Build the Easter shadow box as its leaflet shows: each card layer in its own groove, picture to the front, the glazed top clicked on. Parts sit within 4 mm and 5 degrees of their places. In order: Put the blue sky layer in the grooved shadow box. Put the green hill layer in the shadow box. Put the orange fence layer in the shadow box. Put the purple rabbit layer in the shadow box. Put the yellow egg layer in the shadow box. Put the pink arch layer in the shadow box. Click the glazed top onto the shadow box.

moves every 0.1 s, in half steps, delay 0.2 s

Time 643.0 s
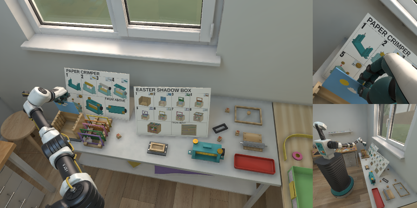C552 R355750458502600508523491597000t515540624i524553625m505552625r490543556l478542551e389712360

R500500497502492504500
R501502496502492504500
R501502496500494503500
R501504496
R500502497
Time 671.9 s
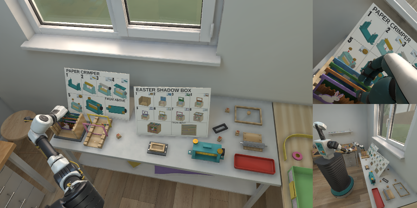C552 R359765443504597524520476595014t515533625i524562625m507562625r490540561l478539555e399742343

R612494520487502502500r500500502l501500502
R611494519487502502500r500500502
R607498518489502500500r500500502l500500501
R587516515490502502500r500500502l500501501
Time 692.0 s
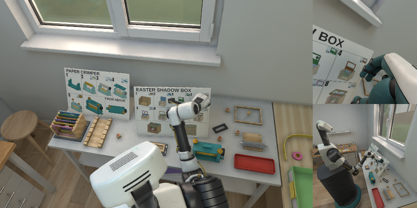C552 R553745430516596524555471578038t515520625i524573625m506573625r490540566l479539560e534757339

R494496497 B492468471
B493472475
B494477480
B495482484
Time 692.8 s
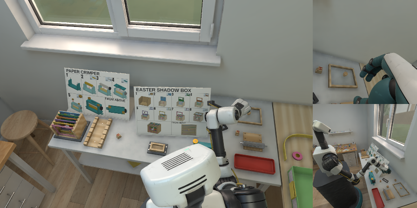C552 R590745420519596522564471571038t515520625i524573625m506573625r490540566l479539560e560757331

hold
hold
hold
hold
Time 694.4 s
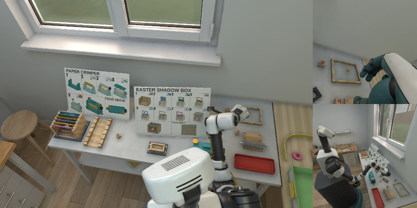C552 R590756420519596522564471571038t515520625i524573625m506573625r490540566l479539560e561769332

hold
hold
R509506508
R521514522
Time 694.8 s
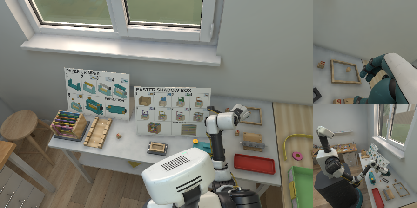C552 R590755420519596522564471571038t515520625i524573625m506573625r490540566l479539560e561768332

R537526537
R547534549500502500500
R554540556
R557542562
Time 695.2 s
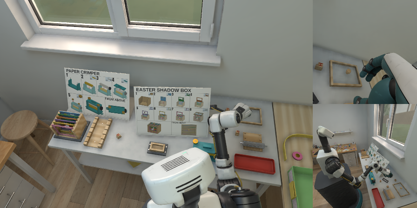C552 R597761428519596521564471571038t515520625i524573625m506573625r490540566l479539560e568766334

R560544562501502499500
R560544562
R557544562
R559544563
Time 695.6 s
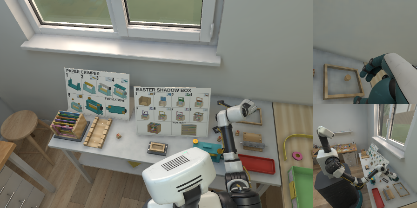C552 R609771441520596520565472570038t515520625i524573625m506573625r490540566l479539560e575762339

R557546562503502500500
R551548553
R535552538
R519552521501500499500
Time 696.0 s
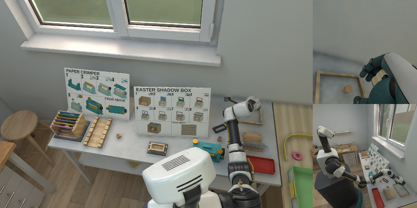C552 R622781454520596521566472570038t515520625i524573625m506573625r490540566l479539560e578753349

R506546508
R499534501
R496516499
hold
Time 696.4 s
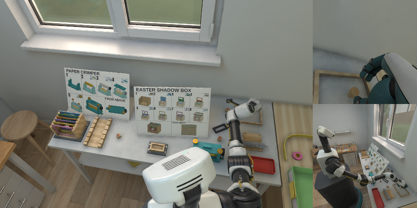C552 R625791457520596521566471569038t515520625i524573625m506573625r490540566l479539560e577751352

hold
hold
R500506497t500506499i500496500m500496500
R500518497
R500522497t500505500i500496500m500496500
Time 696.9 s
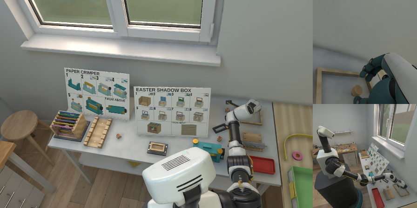C552 R624792457520596521566471569037t515520625i524573625m506573625r490540566l479539560e577751352

R499516499t500503500i500496500m500496500
R499508499t500503500i500496500m500496500
Rt500504500i500496500m500496500
Ri500496500m500496500
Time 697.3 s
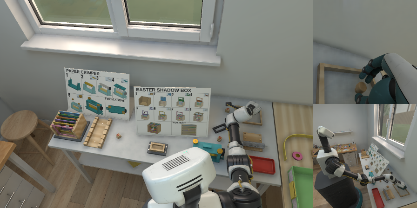C552 R625797457520596521566471569026t515526624i524568625m506568625r490540566l479539560e576750353

Rt500503500i500496500m500496500
R500498497t500499500i500496500m500496500
Ri500495500m500496500
Ri500495500m500501500
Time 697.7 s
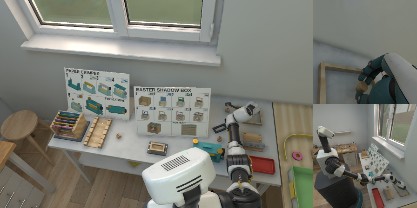C552 R624797457520596521566471569018t515529624i524562625m506563625r490540566l479539560e576750353

R498494496t501504499i499499499m500499499
R498480496t501513497i499496498m500495498r500500498l500500498
R498460496t502521494i498493497m500491496r500500497l501500497
R497438494t501515496i499494498m500493498
R491426489t501514496i499492498m500493497r500500497l501501497
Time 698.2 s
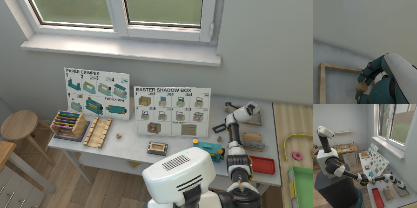C552 R625795457520596521566471569015t515531624i524560625m506561625r490540565l479539559e577751352

R479416478500508500500t501516495i498491497m500491497r500500497
R469408469500516500500t501518494i498490497m500490496l500500498
R462406462500518500500t502520493r500500497l500500498
R459402459500518500500l500500498
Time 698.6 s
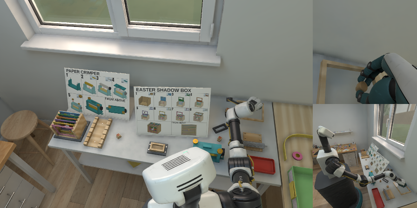C552 R622781454521596520568471567014t515532624i524560625m506561625r490540562l479540556e577753349

R457402458499520499500r500501497l500501498
R457402458499520499500l500501498
R457402458500520500500
R459402456500518500500t501520493r500501498l500501498
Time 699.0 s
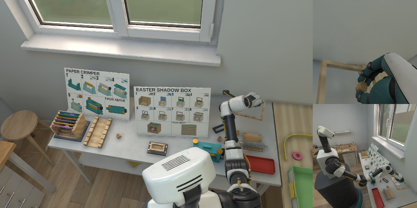C552 R614762446524596518577470557013t515532624i524560625m507560625r490540559l479540553e572754350

R460400458500518500500
R457402458497518500500
R457402458497520500500r500502499
R457402458499520499500
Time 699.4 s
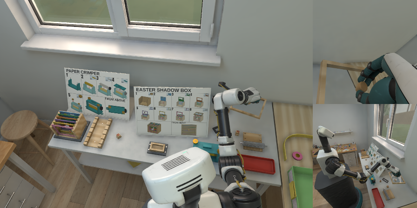C552 R606742437526595515583470547013t515532624i524560625m507561625r490541557l478541551e565750355

R460406460500518500500
R465416464500516500500
R474434473500512500500
R481456479499508499500
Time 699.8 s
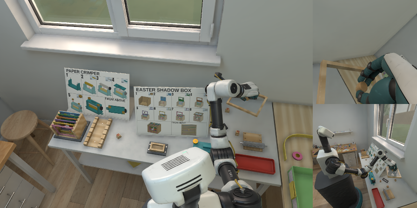C552 R598724428527596511589471536013t515532624i524560625m507561625r490543556l478541551e556742362

R488476489
R496488496500502500500
hold
hold
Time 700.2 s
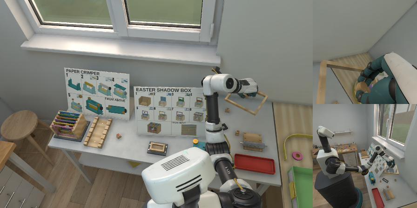C552 R595716425528596510590470532013t515532624i524560625m507561625r490543556l478541551e554739364

hold
B501502502
B503506509
B507513520
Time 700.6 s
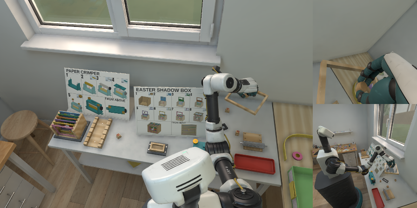C552 R595717426528596510590471531013t515532624i524560625m507561625r490543556l478541551e554739364

B510521532
B514529542
B517536551
B519542559
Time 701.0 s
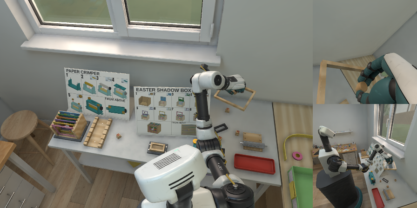C552 R575717435527596512587471539013t515532624i524560625m507561625r490543556l478541551e538739370

B520546566
B522550573
B524554578
B525556581
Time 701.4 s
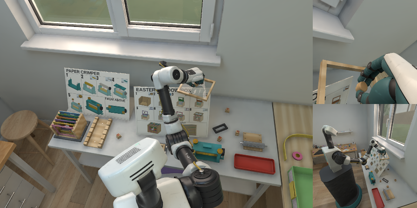C552 R525717450524596517578471555013t515532624i524560625m507561625r490543556l478541551e501739380

B525558583
B524557582
B524556581
B524554578
